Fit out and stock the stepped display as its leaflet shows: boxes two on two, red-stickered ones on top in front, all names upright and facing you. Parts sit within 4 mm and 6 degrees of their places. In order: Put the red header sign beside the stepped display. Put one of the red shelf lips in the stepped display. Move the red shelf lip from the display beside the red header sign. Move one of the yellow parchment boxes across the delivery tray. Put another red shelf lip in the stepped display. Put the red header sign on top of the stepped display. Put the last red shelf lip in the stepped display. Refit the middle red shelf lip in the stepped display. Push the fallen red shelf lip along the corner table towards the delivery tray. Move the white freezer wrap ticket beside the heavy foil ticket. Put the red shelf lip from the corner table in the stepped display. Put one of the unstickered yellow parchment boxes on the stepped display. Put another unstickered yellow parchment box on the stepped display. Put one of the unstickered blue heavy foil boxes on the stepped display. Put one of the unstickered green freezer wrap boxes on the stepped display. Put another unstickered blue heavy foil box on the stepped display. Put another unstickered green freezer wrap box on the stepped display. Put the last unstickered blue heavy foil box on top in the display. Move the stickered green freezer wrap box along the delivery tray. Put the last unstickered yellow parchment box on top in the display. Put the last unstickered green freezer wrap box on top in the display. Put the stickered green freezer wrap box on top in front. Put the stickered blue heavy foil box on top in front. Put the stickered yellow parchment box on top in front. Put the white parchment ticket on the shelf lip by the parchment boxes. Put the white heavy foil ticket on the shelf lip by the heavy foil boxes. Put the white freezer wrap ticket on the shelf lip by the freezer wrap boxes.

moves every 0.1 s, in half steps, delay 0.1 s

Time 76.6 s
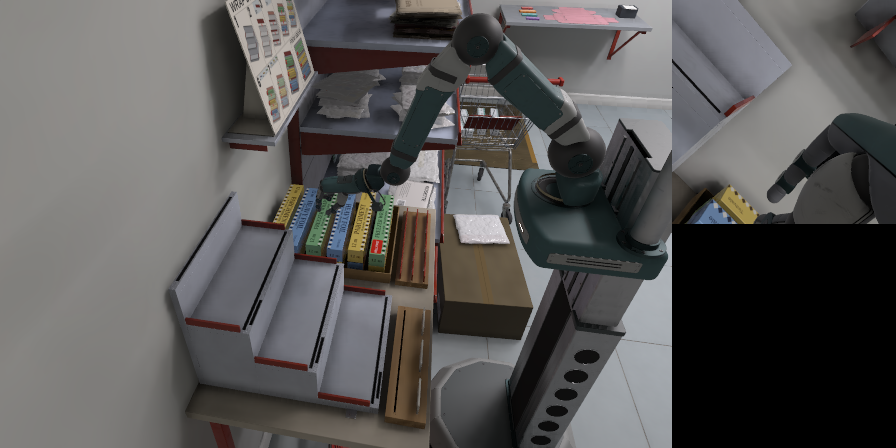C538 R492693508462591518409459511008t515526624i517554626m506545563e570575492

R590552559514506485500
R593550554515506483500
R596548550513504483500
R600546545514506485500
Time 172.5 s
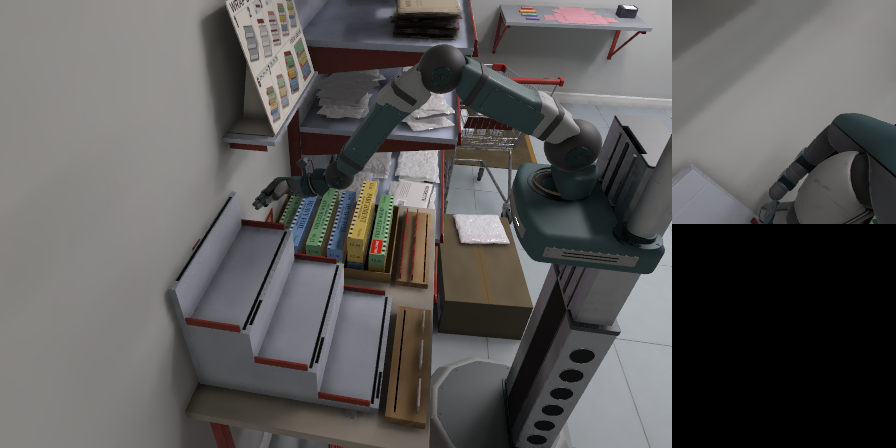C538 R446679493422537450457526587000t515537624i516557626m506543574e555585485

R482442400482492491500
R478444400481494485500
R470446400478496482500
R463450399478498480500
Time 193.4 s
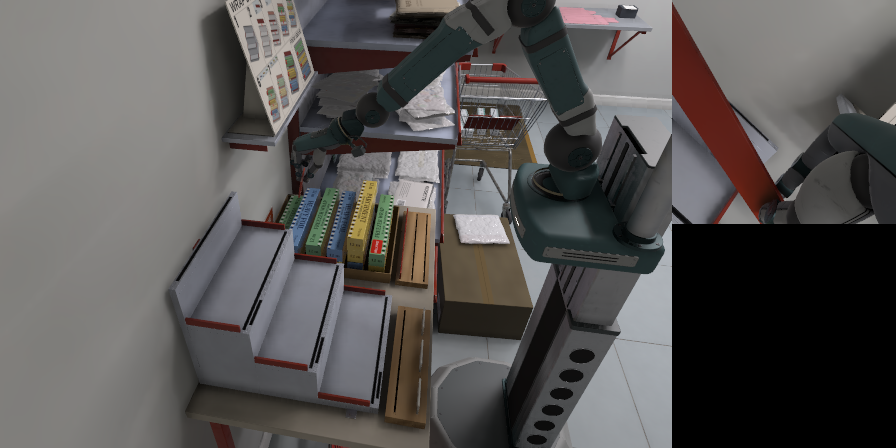C538 R474650481473596497404473511000t515537625i517552626m506544568e586553479

R438456408483498505500
R440458407482498503500
R442460405482498503500
R444460405482498501500
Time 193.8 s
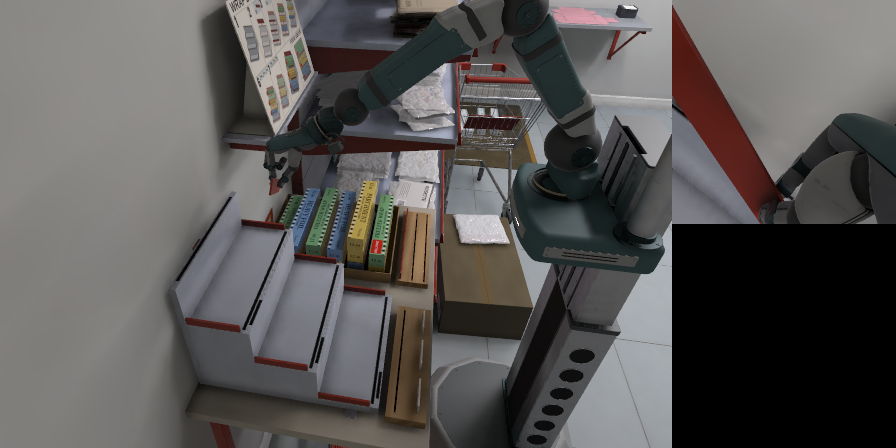C538 R461641462471595485405473513000t515537625i517552626m506544568e581556474

R446462402482498501500
R448462402482498501500
R449464401482498501500
R449464400482498499500
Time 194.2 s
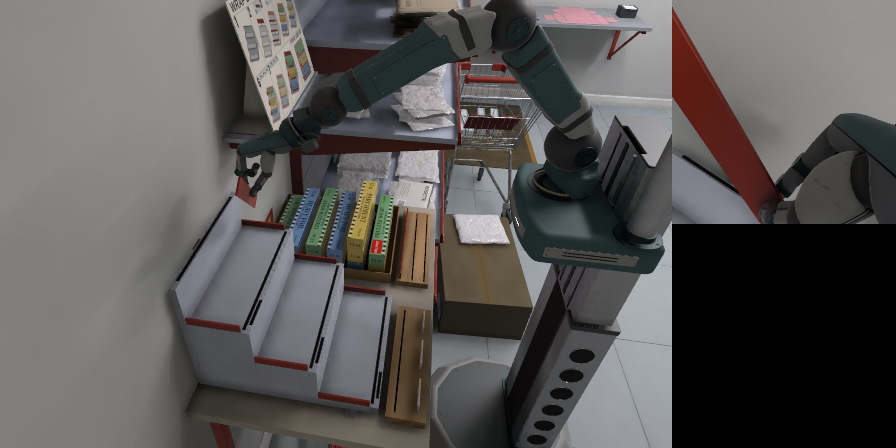C538 R450633441472592473404475515000t515537625i517552626m506544568e574562468

R449468400484498499500
R449470401484498499500
R451478407486500499500
R453486419487500498500
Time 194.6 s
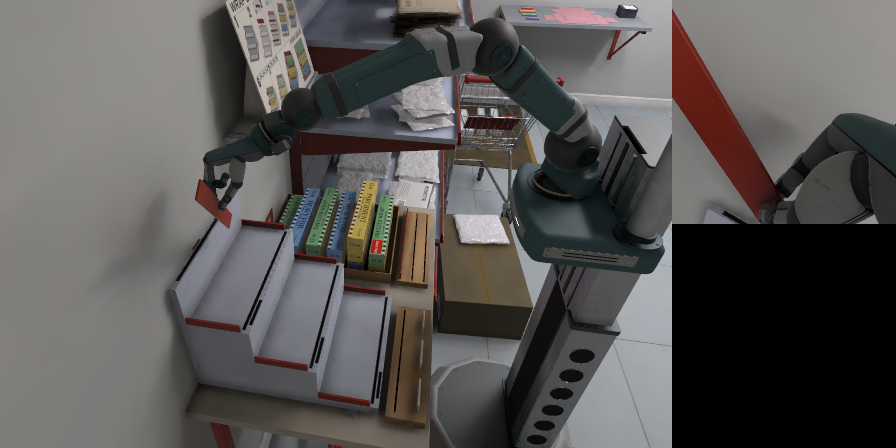C538 R439627421474589463404479517000t515537625i517552626m506544568e566572460

R457498445491500498500
R464506468
R477506488
hold
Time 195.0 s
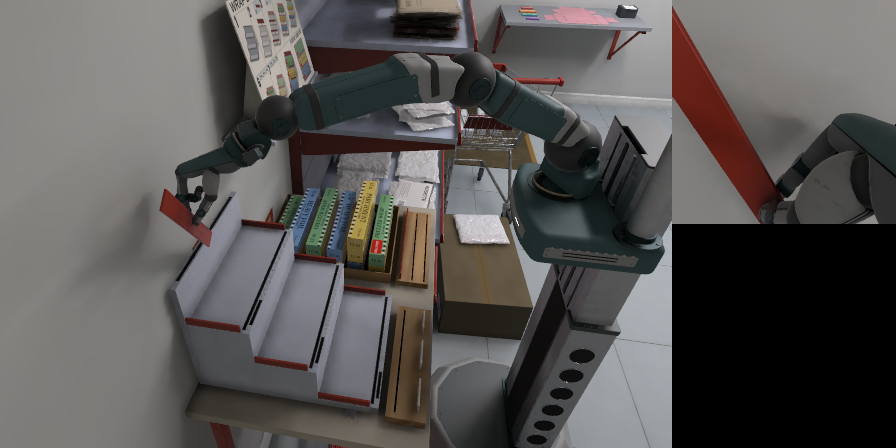C538 R432627412475588459403481517000t515537625i517552626m506544568e558583456

hold
hold
R496500501499500506500
R492502503498500513500
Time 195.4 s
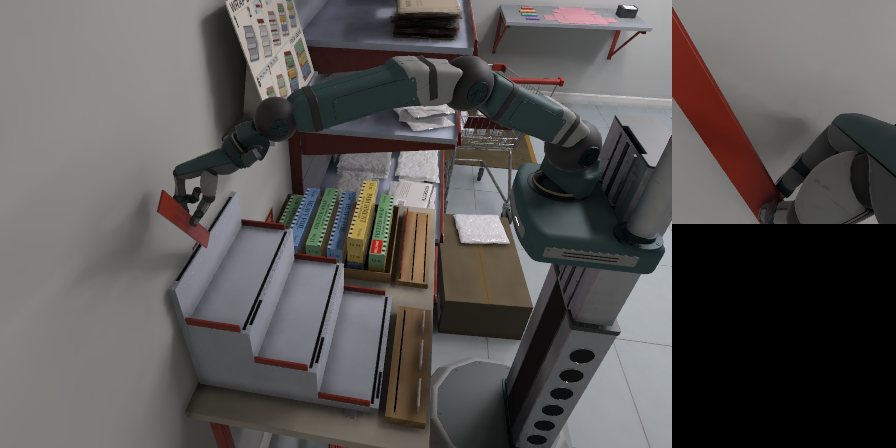C538 R432627412474587459404479517000t515537625i517552626m506544568e558583456

R491506504497500517500
R491506504497500517500
R488510502498500513500
R486512503500500510500
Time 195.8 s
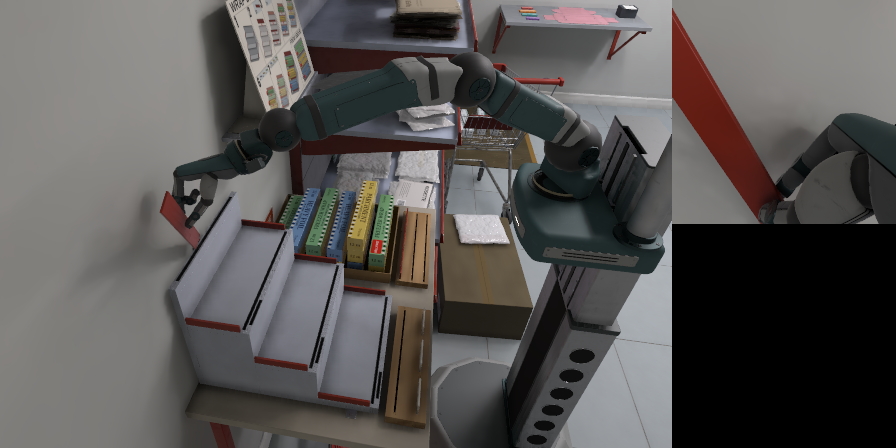C538 R429629413465583457406469518000t515537625i517552626m506544568e559582457

hold
R498504500
hold
hold
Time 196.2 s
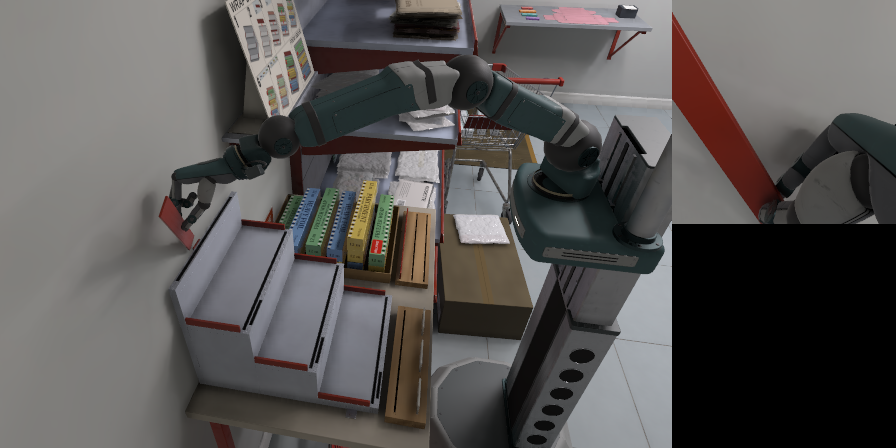C538 R428630413463582457407467517000t515537625i517552626m506544568e558583457

R498504502
R499508504
R501510504
R501510504
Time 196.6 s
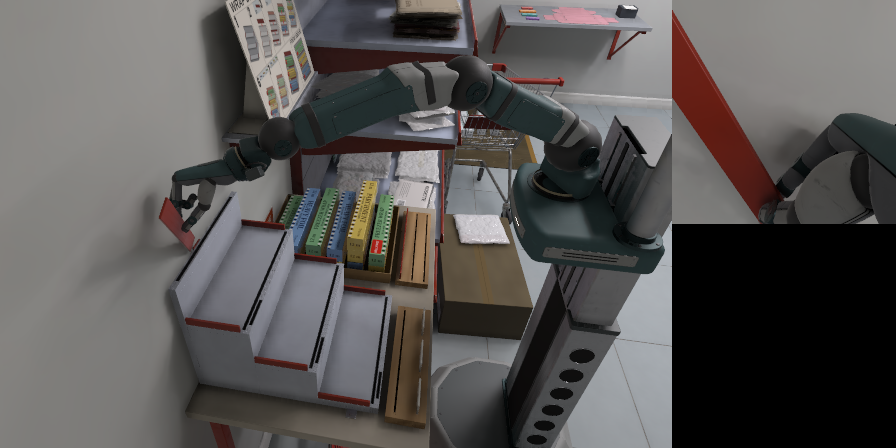C538 R428631413463582457407467518000t515537625i517552626m506544568e558583457

R501510504
R501508506
R502504510
R503500514500502500500
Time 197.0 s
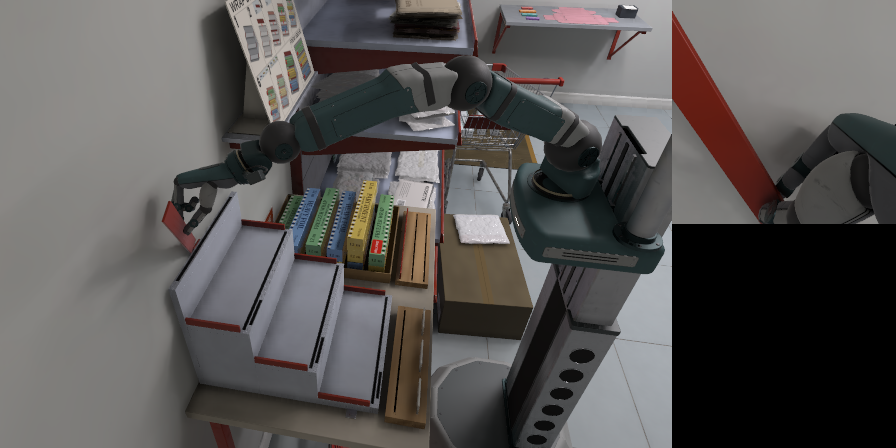C538 R428633415462583458407467518000t515537625i517552626m506544568e558583457

R505500515502502500500
R505500515
R503502518504500499500
R504502522504500499500
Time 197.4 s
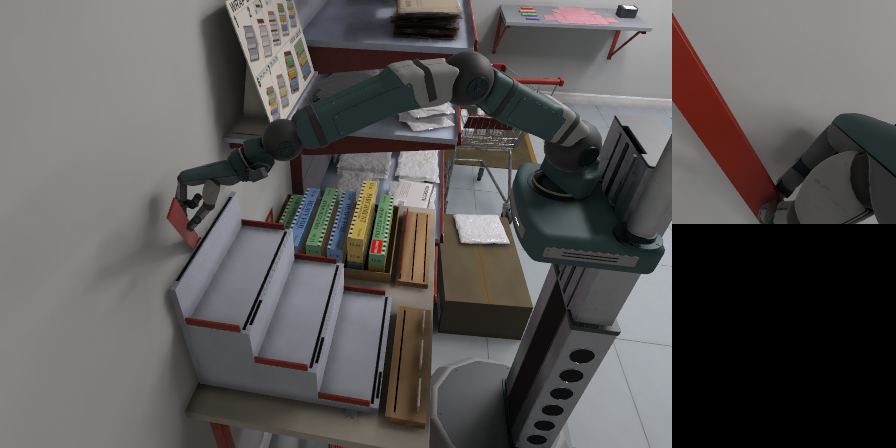C538 R429633418462583459407467518000t515537625i517552626m506544568e559582458

R504500524504502499500
R504500524
R504502524504502499500
R504500522
